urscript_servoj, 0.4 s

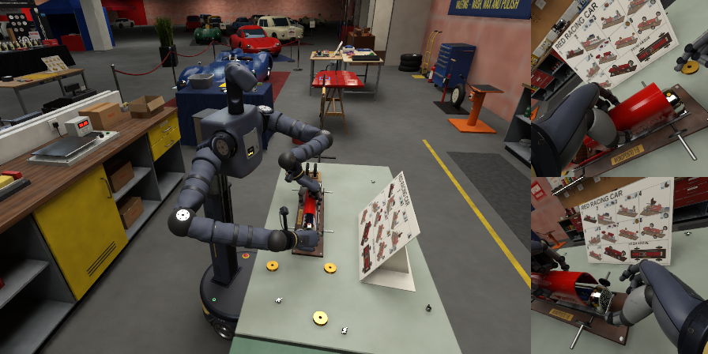R joints 29 69 -49 102 131 -35 -9, 476 -216 122, -21 79 -57, 96 27 1, 46, tips 15 5 124, 15 88 125, 6 43 74, -10 40 66, -21 39 59. L joints 77 3 -90 110 44 -111 114, 431 -67 157, 0 -1 -100, -96 -27 0, 32, tips 15 -14 124, 15 -77 125, 6 -45 63, -10 -43 56, -22 -42 51. Torso joints 759. Base. Camera 728 -1092 892, -39 78 -49, 90 43 -3
servoj([0.5041, 1.2106, -0.8617, 1.7740, 2.2855, -0.6120, -0.1585]) # right
rq_move(133) # right
set_thumb([0.015, 0.005, 0.124]) # right
set_index([0.015, 0.088, 0.125]) # right
set_middle([0.006, 0.043, 0.074]) # right
set_ring([-0.010, 0.040, 0.066]) # right
set_little([-0.021, 0.039, 0.059]) # right
servoj([1.3473, 0.0546, -1.5703, 1.9127, 0.7699, -1.9409, 1.9924]) # left
rq_move(169) # left
set_thumb([0.015, -0.014, 0.124]) # left
set_index([0.015, -0.077, 0.125]) # left
set_middle([0.006, -0.045, 0.063]) # left
set_ring([-0.010, -0.043, 0.056]) # left
set_little([-0.022, -0.042, 0.051]) # left
set_torso([0.759])
set_base([0.000, 0.000, 0.0000])

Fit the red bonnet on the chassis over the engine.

servoj([0.5046, 1.2107, -0.8621, 1.7747, 2.2845, -0.6115, -0.1569]) # right
set_index([0.014, 0.089, 0.125]) # right
servoj([1.3684, 0.0957, -1.5914, 1.9610, 0.7572, -1.8803, 2.0487]) # left
rq_move(209) # left
set_thumb([0.016, -0.032, 0.121]) # left
set_index([0.017, -0.059, 0.122]) # left
set_little([-0.021, -0.042, 0.051]) # left
set_base([0.000, 0.000, 0.0001])
